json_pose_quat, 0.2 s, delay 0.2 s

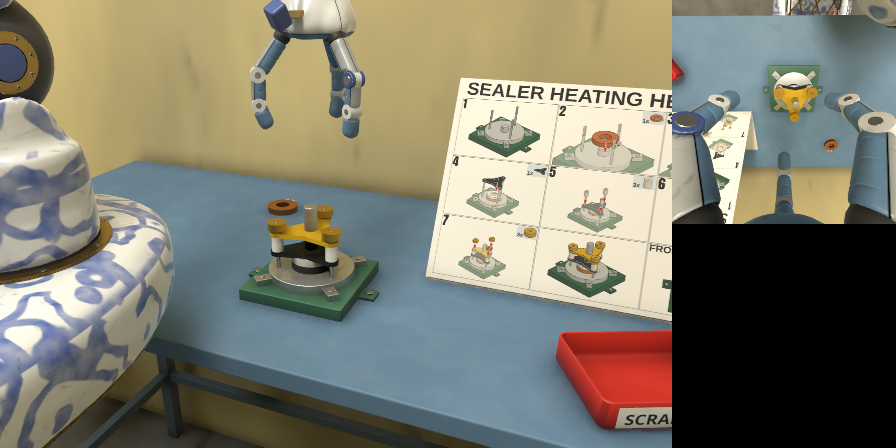R 340 -177 254, -1 0 -100, 50 86 -1, 104, tips 0 -63 147, 51 29 147, -51 30 147. Base. Camera -280 -458 404, 85 35 -39, 38 -92 0
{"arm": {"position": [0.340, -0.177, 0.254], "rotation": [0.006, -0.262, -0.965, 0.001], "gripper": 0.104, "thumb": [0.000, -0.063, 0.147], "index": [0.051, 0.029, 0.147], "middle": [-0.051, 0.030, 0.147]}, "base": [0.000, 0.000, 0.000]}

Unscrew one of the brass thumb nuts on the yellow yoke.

{"arm": {"position": [0.410, -0.152, 0.178], "rotation": [0.002, -0.442, -0.897, 0.000], "gripper": 0.075, "thumb": [0.000, -0.051, 0.147], "index": [0.035, 0.020, 0.147], "middle": [-0.035, 0.020, 0.147]}}
